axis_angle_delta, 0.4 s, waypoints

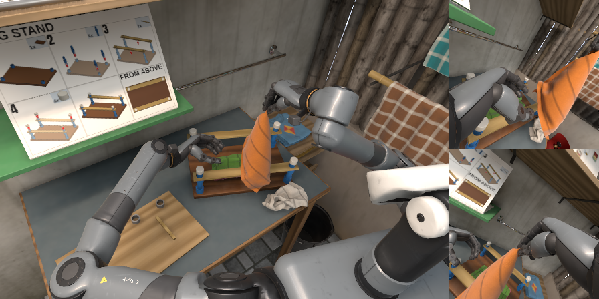R 536 -22 1235, 40 16 -90, 89 16 43, 0, tips 16 46 124, 24 55 126, 6 52 126, -13 48 121. L 571 108 1050, -31 -88 -37, -93 36 -9, 36, tips 17 -20 124, 26 -73 125, 6 -73 124, -15 -73 121. Base. Camera -51 303 1730, 66 -23 -71, -27 -96 7

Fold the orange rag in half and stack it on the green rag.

right position: 0.0 0.0 0.0; rotation: -0.64 0.72 0.25 0.2; thumb: 0.6 3.1 -1.6; index: -0.1 -2.1 -1.0; middle: 0.0 -1.2 -0.7; ring: 0.0 0.1 0.0
left position: 0.0 0.0 0.0; rotation: 0.79 -0.44 0.43 0.1; gripper: 3.6; thumb: 0.0 0.0 0.0; index: 0.0 0.0 0.0; middle: 0.0 0.1 0.0; ring: 0.0 0.0 0.0
base: 0.0 0.0 0.0
